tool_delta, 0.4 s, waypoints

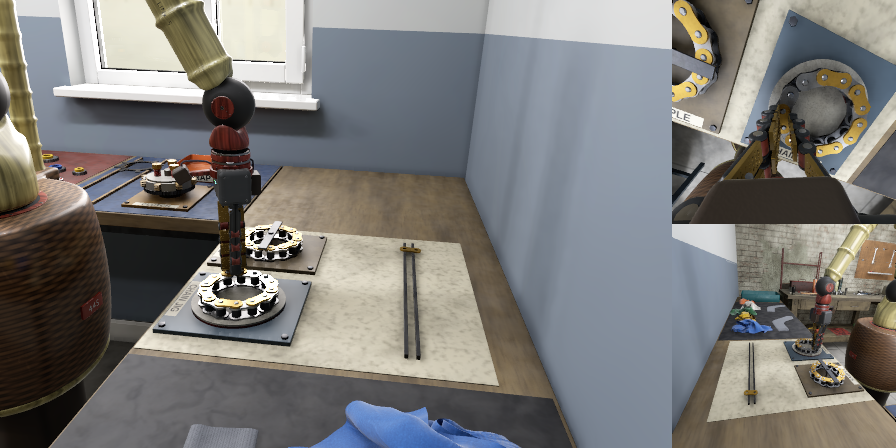R -167 400 812, -1 100 0, 33 0 -95, 11. Base. Camera 1261, 1 37 93, 100 -4 0

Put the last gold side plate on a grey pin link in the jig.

R515496482500501505519
